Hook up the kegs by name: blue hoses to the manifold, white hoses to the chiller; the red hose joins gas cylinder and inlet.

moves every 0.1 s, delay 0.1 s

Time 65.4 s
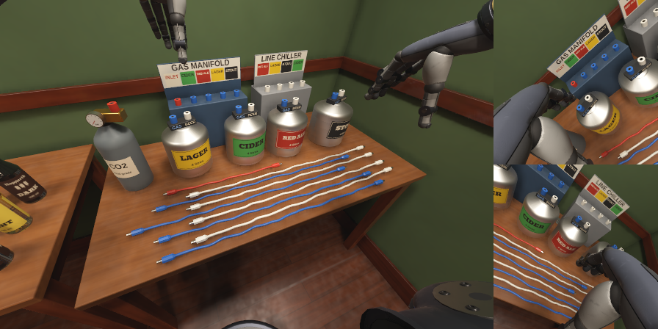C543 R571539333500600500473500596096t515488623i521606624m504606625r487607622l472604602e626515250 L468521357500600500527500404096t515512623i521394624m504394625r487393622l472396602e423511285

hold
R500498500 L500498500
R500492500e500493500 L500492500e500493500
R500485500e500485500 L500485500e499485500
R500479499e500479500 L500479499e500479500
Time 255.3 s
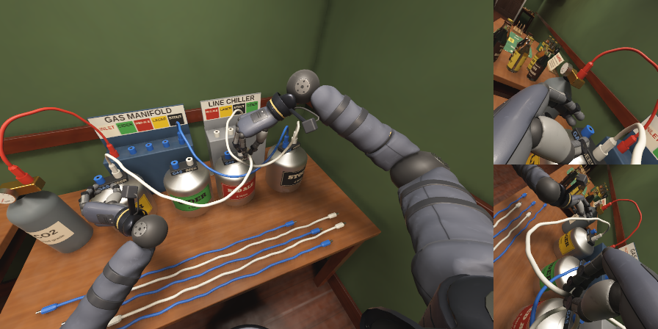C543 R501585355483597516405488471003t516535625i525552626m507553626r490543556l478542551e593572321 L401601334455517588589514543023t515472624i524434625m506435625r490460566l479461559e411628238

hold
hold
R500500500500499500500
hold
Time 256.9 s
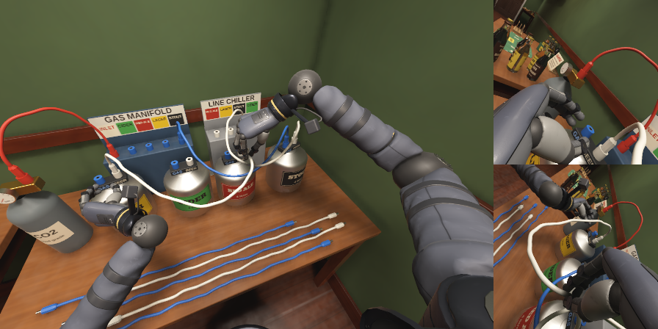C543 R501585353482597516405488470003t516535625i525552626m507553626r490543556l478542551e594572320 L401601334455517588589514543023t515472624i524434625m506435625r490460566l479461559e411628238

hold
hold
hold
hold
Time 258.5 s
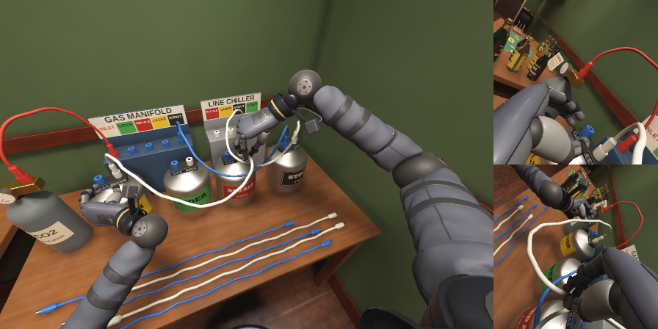C543 R501585353482597516405488471003t516535625i525552626m507553626r490543556l478542551e594572320 L401601334455517588589514543023t515472624i524434625m506435625r490460566l479461559e411628238

R500484499500511500500
R500479499500514499500
R500476499500516499500
R500476499500517499500
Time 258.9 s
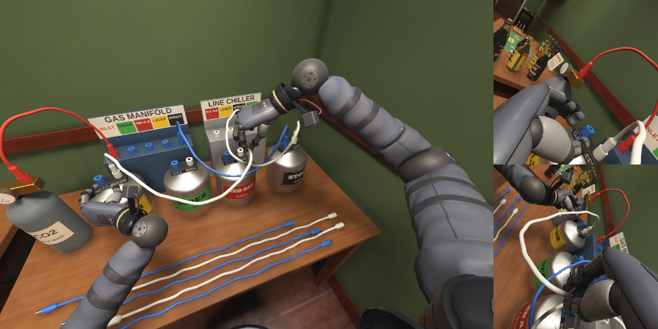C543 R502577354486597519401489488003t516535625i525552626m507553626r490543556l478542551e595568320 L401601334455517588589514543023t515472624i524434625m506435625r490460566l479461559e411628238

R501476498500516500500
R502476498500516500500
R503476497500516499500
R504477495500516499500
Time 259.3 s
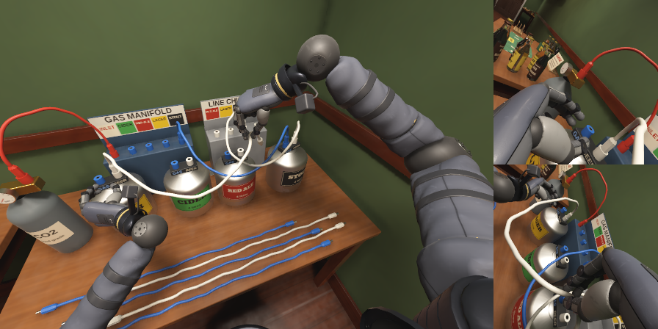C543 R503567353492597521401489513003t516535625i525552626m507553626r490543556l478542551e596562321 L401601334455517588589514543023t515472624i524434625m506435625r490460566l479461559e411628238

R506479492500517499500e503481500
R509483489500517499500
R512490485500516499500
R514498483500515499500
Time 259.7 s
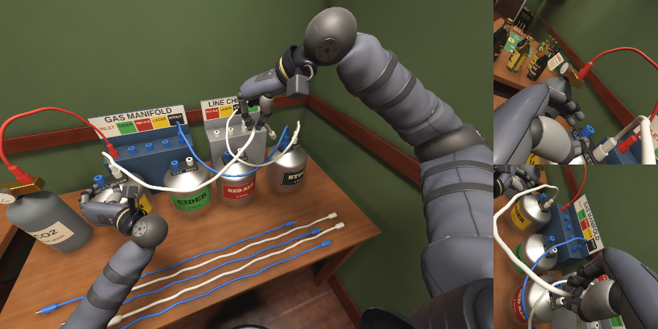C543 R506558349499597523408490538003t516535625i525552626m507553626r490543556l478542551e597554321 L401601334455517588589514543023t515472624i524434625m506435625r490460566l479461559e411628238

R514504484500510499500
R512507486500505500500
R508506490
R504504494
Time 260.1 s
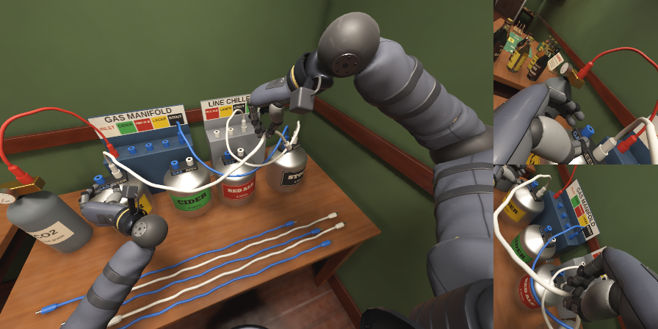C543 R511560343502597523413491549003t516535625i525552626m507553626r490543556l478542551e601553317 L401601334455517588589514543023t515472624i524434625m506435625r490460566l479461559e411628238

R501502498499500499500
hold
R500500500
hold
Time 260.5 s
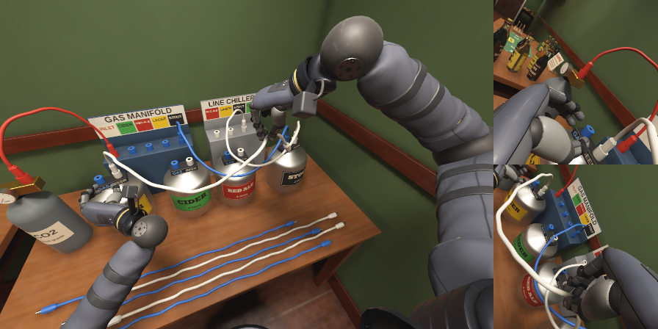C543 R512561342503598522414492550003t516535625i525552626m507553626r490543556l478542551e603553316 L401601334455517588589514543023t515472624i524434625m506435625r490460566l479461559e411627238

hold
hold
hold
hold
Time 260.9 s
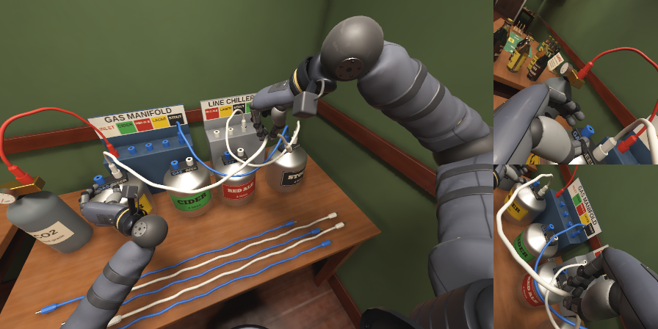C543 R513561342503598522414492550003t516535625i525552626m507553626r490543556l478542551e603553316 L401601334455517588589514543023t515472624i524434625m506435625r490460566l479461559e411628238

hold
hold
R500506499500506500500
R500513498499512500500
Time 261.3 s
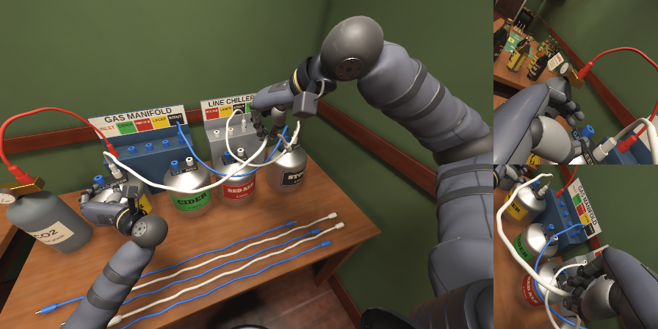C543 R513561342503598522414491551003t516535625i525552626m507553626r490543556l478542551e603553316 L401601334455517588589514543023t515472624i524434625m506435625r490460566l479461559e411628238

R501524497499515500500
R502533497499516500500
R502538498499515500500
R501540498499515500500
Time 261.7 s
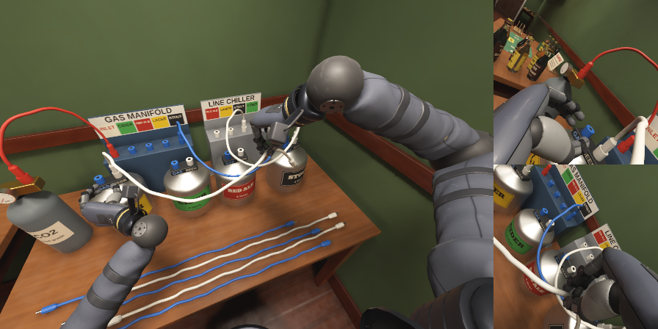C543 R513573341508598519428493569003t516535625i525552626m507553626r490543556l478542551e602556317 L401601334455517588589514543023t515472624i524434625m506435625r490460566l479461559e411628238

R499540498499515500500
R499540499499515500500e494514503
R498540500499515500500
R499539500500515500500
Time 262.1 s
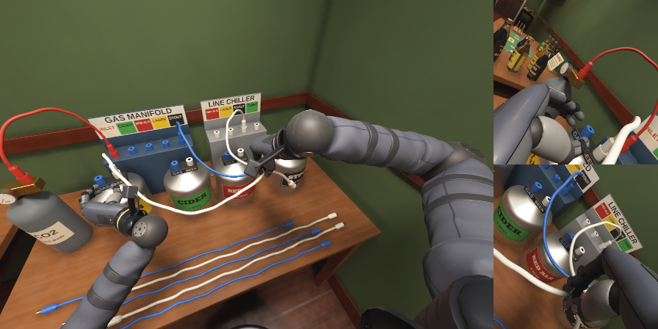C543 R513589340511598516443493582003t516535625i525552626m507553626r490543556l478542551e601563317 L401601334455517588589514543023t515472624i524434625m506435625r490460566l479461559e411628238

R498539500500515500500
R498540501499514500500
R497540502499509500500
R497539503e497517498
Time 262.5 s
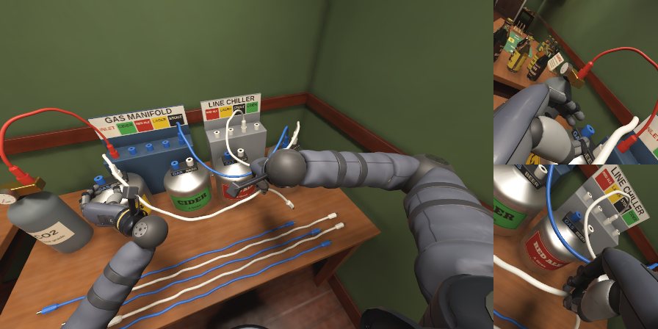C543 R513609340514598511464494593003t516535625i525552626m507553626r490543556l478542551e595573319 L401602334455517588589514543023t515472624i524434625m506435625r490460566l479461559e411628238

R497539503e499514497
R497539504
R495539504
R494539505
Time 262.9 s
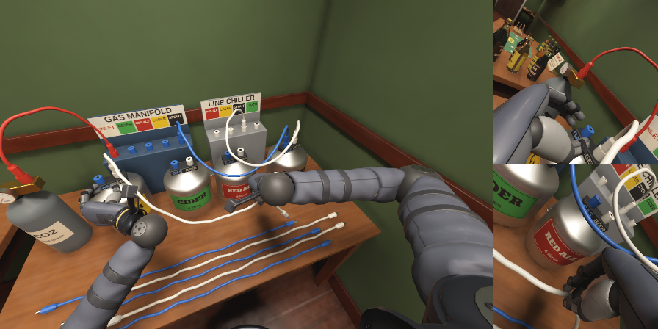C543 R511626342514598511466495594003t516535625i525552626m507553626r490543556l478542551e594579318 L401601334455517588589514543023t515472624i524434625m506435625r490460566l479461559e411627238

R493539506
R493539506
R492538506e490515498
R491537506e489514499
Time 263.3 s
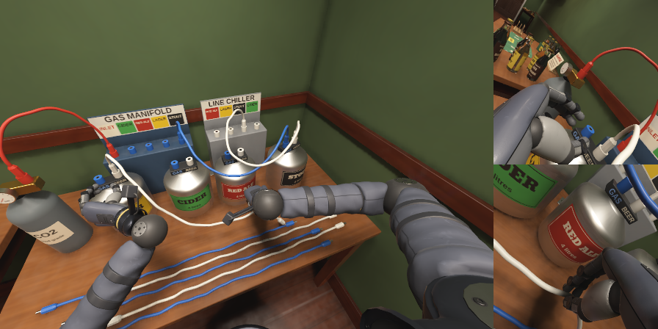C543 R508643344514598511465495594003t516535625i525552626m507553626r490543556l478542551e591588316 L401601334455517588589514543023t515472624i524434625m506435625r490460566l479461559e411627238

R490536504e487515498
R489533502e486516498
R489528500e486514498
R489523498
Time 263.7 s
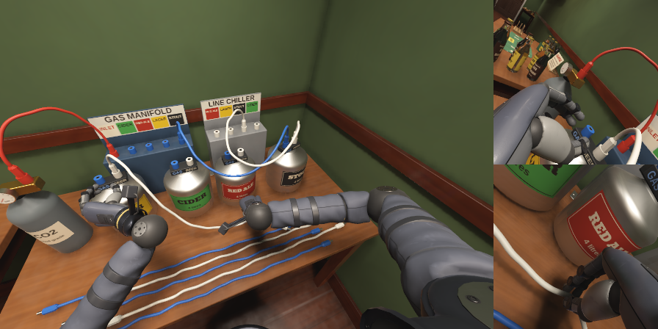C543 R504657346514598511465495594002t516535625i525552626m507553626r490543556l478542551e586594315 L401601334455517588589514543023t515472624i524434625m506435625r490460566l479461559e411628238

R491518497
R493514497
R495509498
R496504498
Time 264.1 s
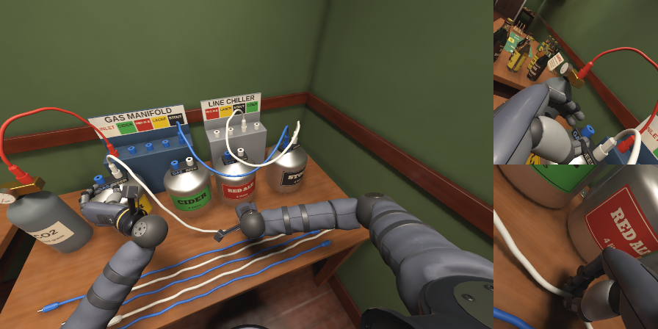C543 R500666345514598511465495594002t516535625i525552626m507553626r490543556l478542551e581599314 L401601334455517588589514543023t515472624i524434625m506435625r490460566l479461559e411628238

R498502499
hold
hold
hold
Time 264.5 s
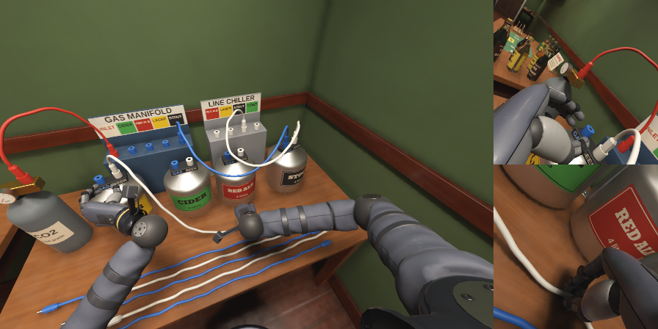C543 R499667345514598511465494594002t516535625i525552626m507553626r490543556l478542551e580600314 L401601334455517588589514543023t515472624i524434625m506435625r490460566l479461559e411628238

hold
Rt501524491i496489496m499490494
Rt500514495i498497498m499498497r500498502l501499502
Rt499500498i499508499m499508498r500499504l501499503
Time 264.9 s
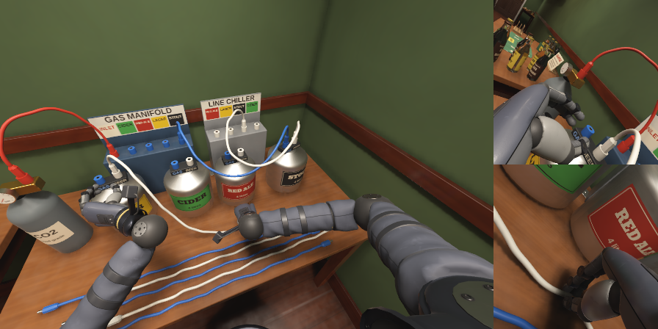C543 R499667345514598511465494594002t516535625i525552626m507553626r490543556l478542551e580600314 L401601334455517588589514543023t515472624i524434625m506435625r490460566l479461559e411628238

R500500499t499493499i500517500m499512499r500498505l500498504
Rt499491500i499512499m500511500r500499504l500499503
Rr500500502
Rt500497500i499500499m500502500r500500502l500500502
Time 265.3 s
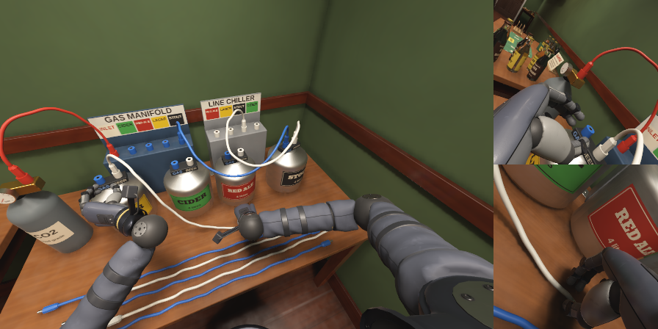C543 R499667344514598511465494594022t515529624i524566625m506565625r490541562l478540556e580600314 L401601334455517588589514543023t515472624i524434625m506435625r490460566l479461559e411628238

Ri500499500r500500502
Rr500500502l500500502
Rr500500502
Rr500500502l501500501
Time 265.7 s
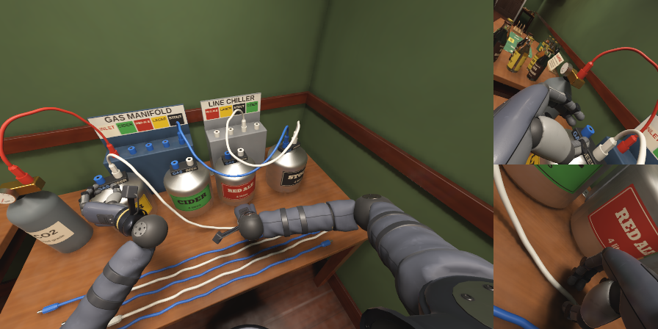C543 R499667344514598511465494594024t515528624i524566625m506566625r490541564l478540558e580600314 L401601334455517588589514543023t515472624i524434625m506435625r490460566l479461559e411628238

Rl501500501
hold
R500499500l500499501
R501494500500501500500
R503488500500503499500
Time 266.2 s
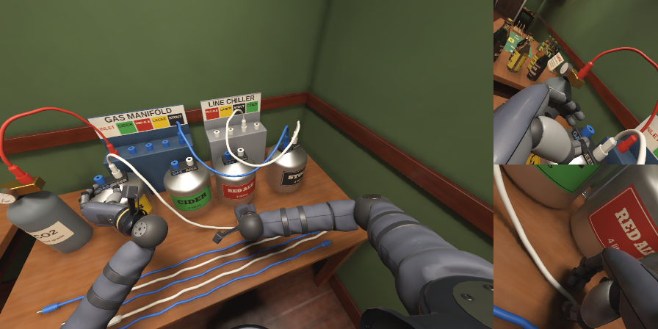C543 R499667344514598511466494594024t515528624i524566625m506566625r490541566l478539559e580600314 L401601334455517588589514543023t515472624i524434625m506435625r490460566l479461559e411628238

R511481499501506499500
R522476498501508498500e513489502
R531479497501509498500e520488499
R537485496501510498500e523491494
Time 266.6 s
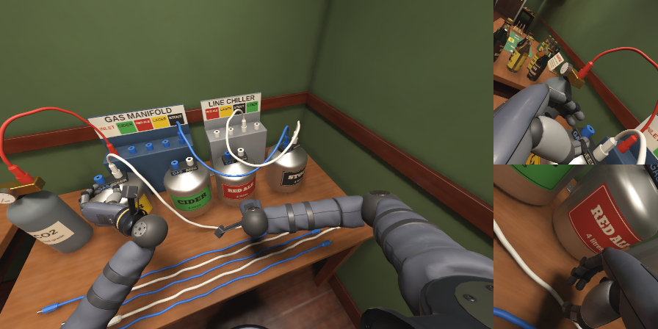C543 R506658344517598511474494596024t515528624i524566625m506566625r490541566l478539560e583597314 L402601334455517588589514543023t515472624i524434625m506435625r490460566l479461559e411627238

R540491496501510498500e525492491
R540495496501510497500e525492490
R538498496501509497500e524493489
R535499497501506498500e524491489
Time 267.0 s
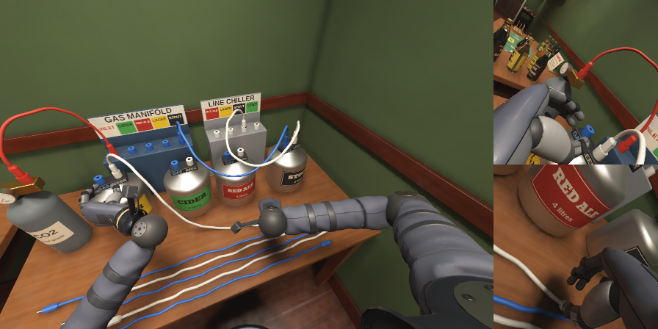C543 R523654342522597510489493599024t515528624i524566625m506566625r490541566l478539560e594594311 L401601334455517588589514543023t515472624i524434625m506435625r490460566l479461559e411628238

R527500497500504499500
R517500498
R508500499
R503500500
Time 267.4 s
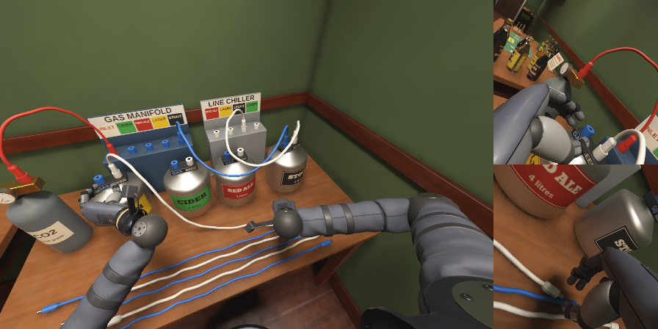C543 R534654341523597509494492600024t515528624i524566625m506566625r490541566l478539560e602590307 L401601334455517588589514543023t515472624i524434625m506435625r490460566l479461559e411627238

hold
hold
R497504503500499500500
R494510507500498500500
R492517509500497500500
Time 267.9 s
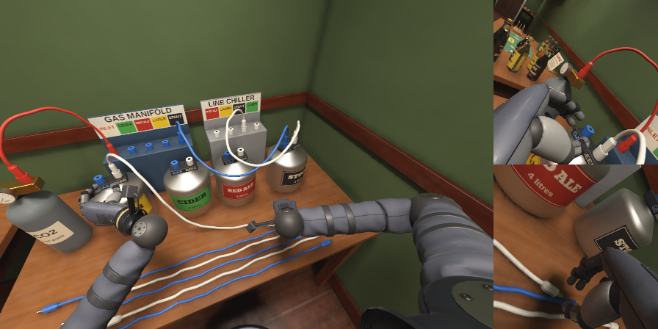C543 R534654341523597509494493600024t515528624i524566625m506566625r490541566l478539560e603590307 L401601334455517588589514543023t515472624i524434625m506435625r490460566l479461559e411627238

R492521509500496500500
R495520506
R498516503500498500500
R500509504
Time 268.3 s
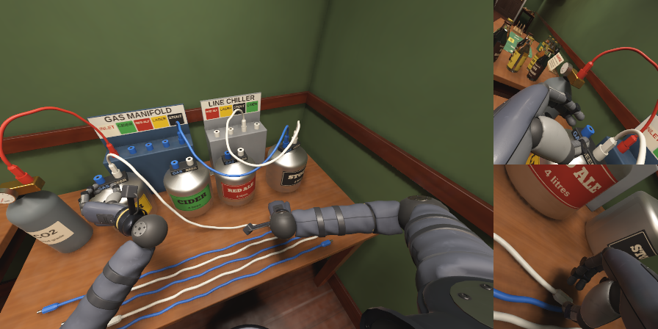C543 R531662345523597510489493599024t515528624i524566625m506566625r490541566l478539560e600594307 L401601334455517588589514543023t515472624i524434625m506435625r490460566l479461559e411627238

R499505506
R499504507
R499504506t500501500
R500505504
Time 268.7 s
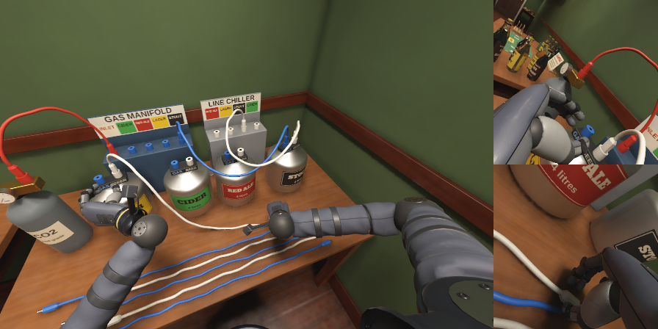C543 R530666347523597510488493599025t514526624i524566625m506566625r490541566l478539560e598595307 L401601334455517588589514543023t515472624i524434625m506435625r490460566l479461559e411628238

R501506503t502504500e498499502
R502506502t503506500
Rt504507499
Rt504508499
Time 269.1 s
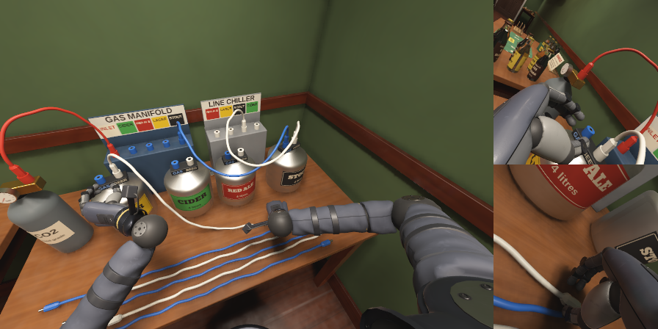C543 R529666349523597510488493599028t512523625i524566625m506566625r490541566l478539560e598594309 L402601334455517588589514543023t515472624i524434625m506435625r490460566l479461559e411628239

Rt505509499
Rt506510499
R503503502t506510499
R503499502t506511498
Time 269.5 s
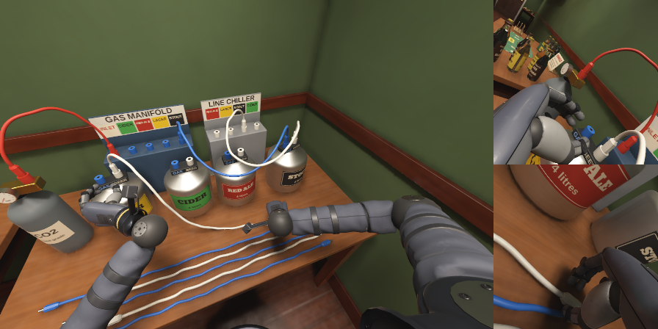C543 R529666349523597509488493599027t512524625i524566625m506566625r490541566l478539560e598594309 L401601334455517588589514543023t515472624i524434625m506435625r490460566l479461559e411628239

R502498503t506510498
R500500504
R499501504
R499503503t500500501
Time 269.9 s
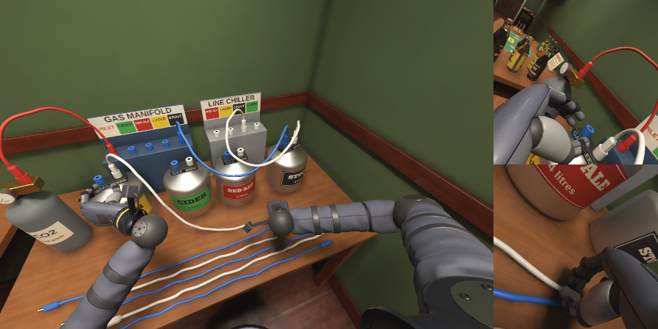C543 R530666349523597510488493599017t519534623i524566625m506566625r490541566l478539560e598594308 L401601334455517588589514543023t515472624i524434625m506435625r490460566l479461559e411627238

R500504502t499498500
R501506501t498498500
Rt498497500
Rt499496501
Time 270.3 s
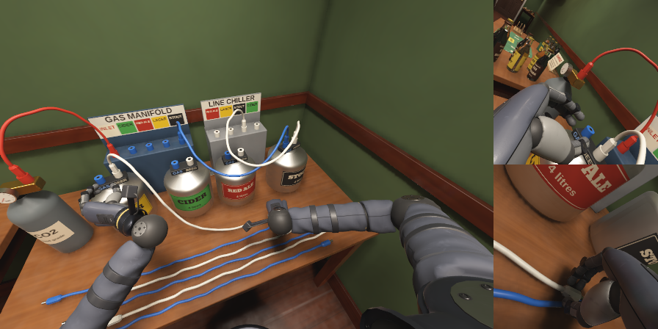C543 R529666350523597510488493599018t517533623i524566625m506566625r490541566l478539560e597594309 L401601334455517588589514543023t515472624i524434625m506435625r490460566l479461559e411628239

hold
Rt499495502
Rt498494502
R503504500
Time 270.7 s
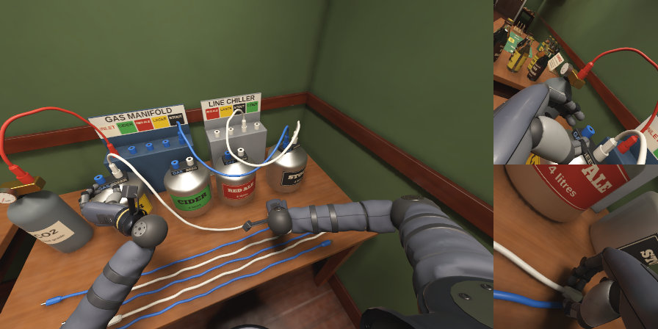C543 R529666351523597510488493599019t516532623i524566625m506566625r490541566l478539560e597594309 L402601334455517588589514543023t515472624i524434625m506435625r490460566l479461559e411628239

R503500500t498493502
R503498500t498492501
R502499502t498493501
R500501503
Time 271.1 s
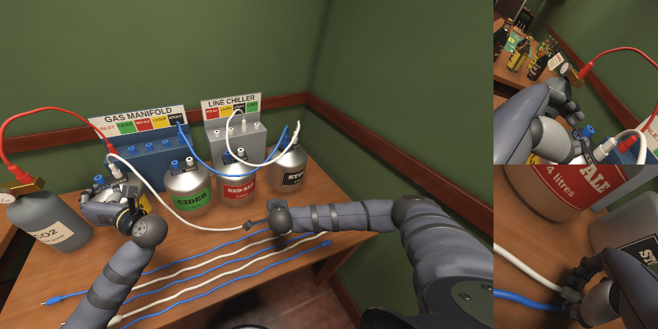C543 R530666350523597510488493599024t515528625i524566625m506566625r490541566l478539560e598594308 L401601334455517588589514543023t515472624i524434625m506435625r490460566l479461559e411627238

R499503503
R500505503t499500500
R501506502t500502500
R502507501t501504500
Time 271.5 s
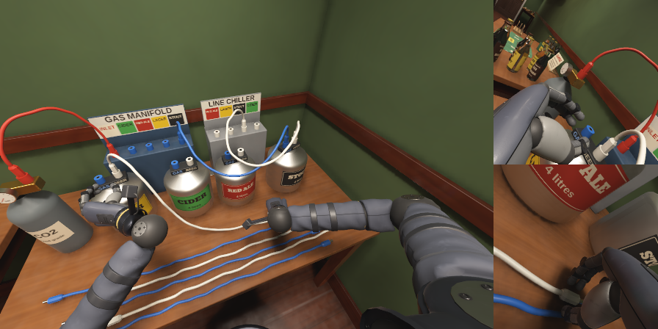C543 R529666352523597510488493599029t513523625i524566625m506566625r490541566l478539560e597594309 L401601334455517588589514543023t515472624i524434625m506435625r490460566l479461559e411627239

Rt502505499
Rt503506499
R503506501501500500500t504507499
R502506501t504508499
Rt505509499
Rt504505499i500496500m500496500
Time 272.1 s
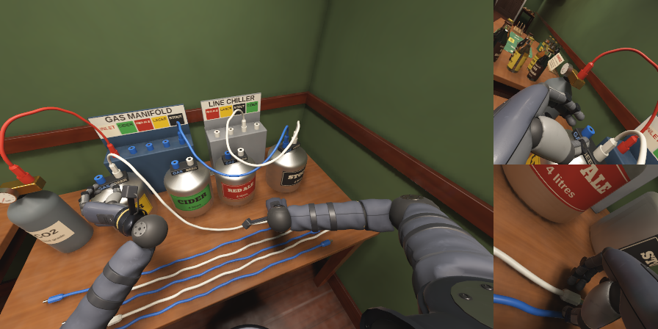C543 R529666352523597509488493599028t512523625i524566625m506566625r490541566l478539560e597594309 L401601334455517588589514543023t515472624i524434625m506435625r490460566l479461559e411628239

Rt503504499
Ri500496500m500496500
Rt503502500i500496500m500496500
Rt503502500i500496500m500496500
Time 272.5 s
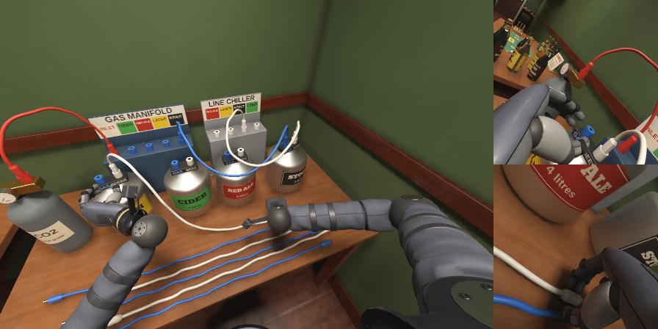C543 R529666352523597509488493599025t512522624i524561625m506562625r490541566l478539560e597594309 L401601334455517588589514543023t515472624i524434625m506435625r490460566l479461559e411628239

Ri500496500m500496500
Ri500495500m500496500
Ri500495500m500496500
Ri500495500m500496500
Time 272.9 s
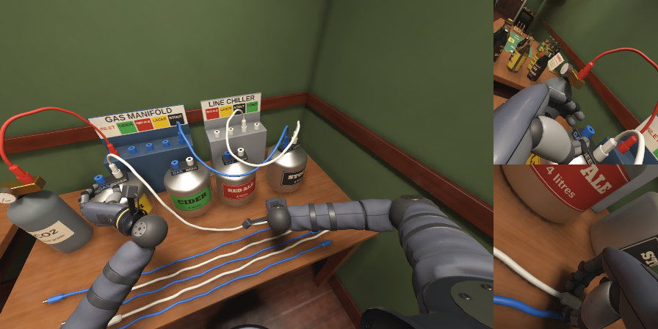C543 R529666352523597510488493599021t512521624i524557625m506557625r490541566l478539560e597594309 L401601334455517588589514543023t515472624i524434625m506435625r490460566l479461559e411628239

Ri500495500m500496500
Ri500495499m500496500
Ri500495499m500495500
Rm500495500
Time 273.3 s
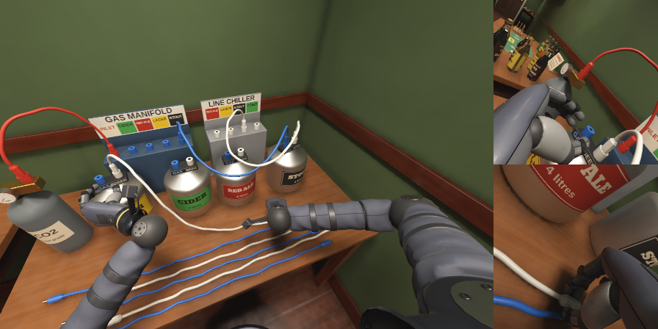C543 R529666352523597510488493599014t512521624i524550625m506552625r490541566l478539560e597594309 L401601334455517588589514543023t515472624i524434625m506435625r490460566l479461559e411628239

Rt503504500i499500500m500497500
Rt504512499i498497499m500497498l501500499
Rt504513499r500500498l501501498
Rt504513498i499496499m500497498r500500497
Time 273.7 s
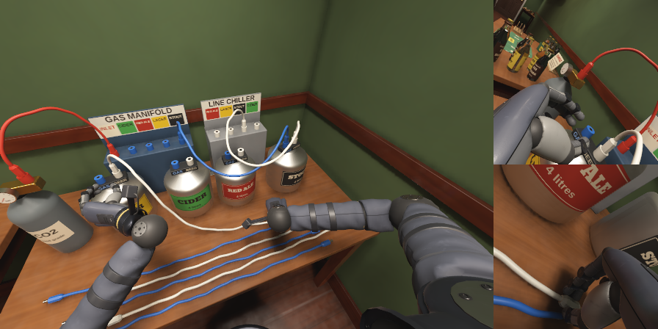C543 R529666352523597510488493599012t512522624i523549625m506549625r490541566l479539559e597594309 L401601334455517588589514543023t515472624i524434625m506435625r490460566l479461559e411628239

Rt504514498i499495498m500496498r500500497l500501498
Rr500500498l500500498
Rt504515497m499496498r500500498l500500498
Rt504514498m499496499
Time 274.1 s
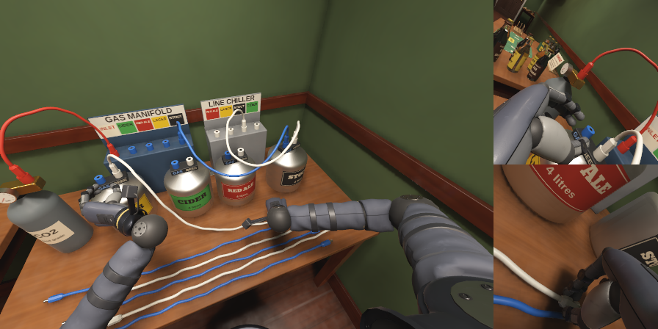C543 R529666352523597510488493599010t512522625i523547625m507548625r490541563l479540557e597594309 L402601334455517588589514543023t515472624i524434625m506435625r490460566l479461559e411628239

hold
hold
R501501500
R499497500
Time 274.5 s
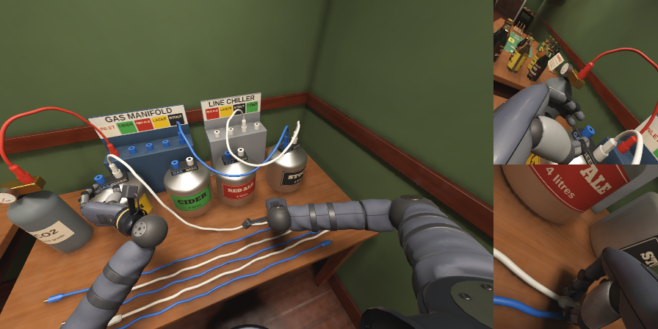C543 R529666352523597510488493599010t512522625i523547624m506547625r490541561l479540555e597594309 L402601334455517588589514543023t515472624i524434625m506435625r490460566l479461559e411628239

R497496506
R495496512t503514498i499497499m500496498
R494500516t503510498e491498507
R493504517
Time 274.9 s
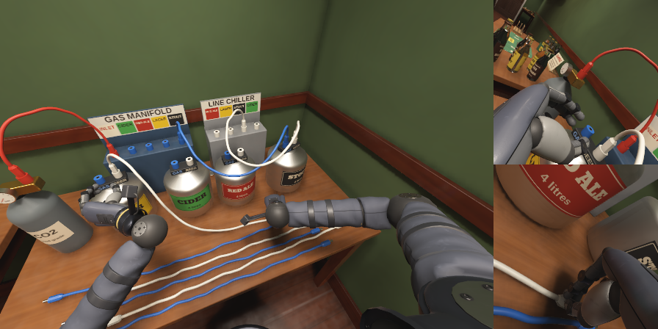C543 R528664355523597510488492599000t514533624i522543623m506545624r490541561l479540555e596594310 L401601334455517588589514543023t515472624i524434625m506435625r490460566l479461559e411628239

R495507513t502505499
R497508508
R499509504
Rt503507499
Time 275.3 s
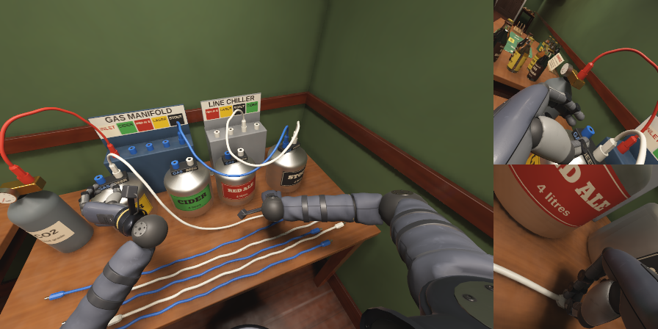C543 R525665361523597511488492599000t513532624i522543623m506544623r490541561l479540555e592594313 L401601334455517588589514543023t515472624i524434625m506435625r490460566l479461559e411628239

R502508500t503508498i500499500m499499500
Rt503509497m499498500r500501499
Rt503510497i499498499l500501499
R501505499t503508498i500502501m500502501
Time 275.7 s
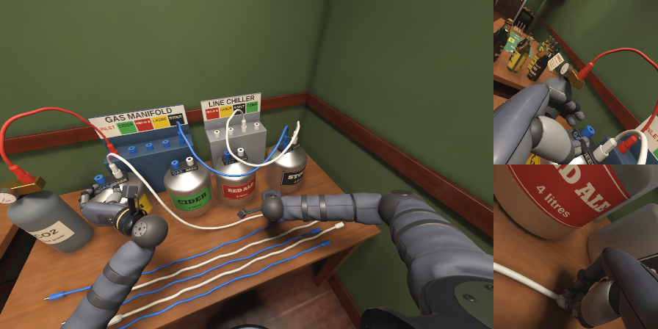C543 R525665361523597511488492599000t513532624i523543623m505543623r490541561l479540555e592594313 L401601334455517588589514543023t515472624i524434625m506435625r490460566l479461559e411628239

R500502500t503502500i502510503m501512503r500500502l500500502
R500501500t502496501i503518503m501521503r500498504l500500503
R500501500t502493501i501515500m501520502l500500502
Rt501492501i500516499r500499503l500500502
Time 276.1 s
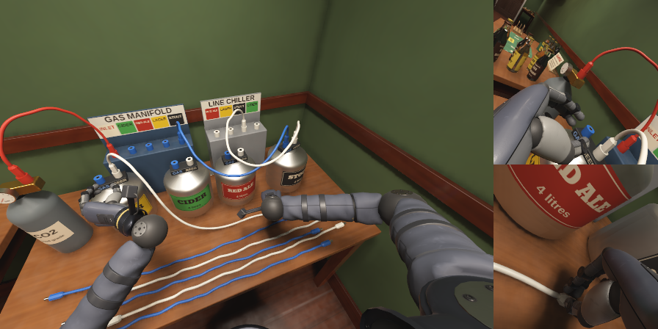C543 R525665360523597510488493599009t514532624i524555626m506558625r490540563l478540557e592594312 L401601334455517588589514543023t515472624i524434625m506435625r490460566l479461559e411627238

Ri499509499
Rt501497501
R500497498t501500500l501499501
R500491494t500502500
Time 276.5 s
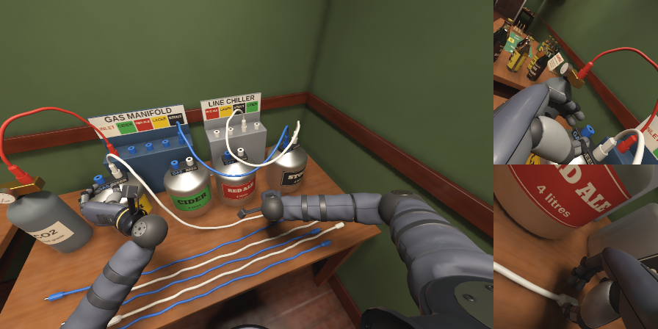C543 R525665360523597510488492599026t515526625i523566625m507566625r490540566l478540559e592594312 L401601334455517588589514543023t515472624i524434625m506435625r490460566l479461559e411627238

R500485491i500499501
R501482488
R501482488
R501484490
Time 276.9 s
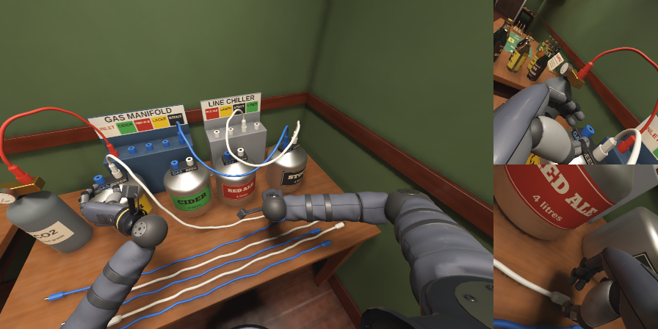C543 R525659357523597510488492599023t515528624i523566626m507566625r490540566l479539559e594592312 L401601334455517588589514543023t515472624i524434625m506435625r490460566l479461559e411627238

R500489493e502494502
R500495496
hold
hold
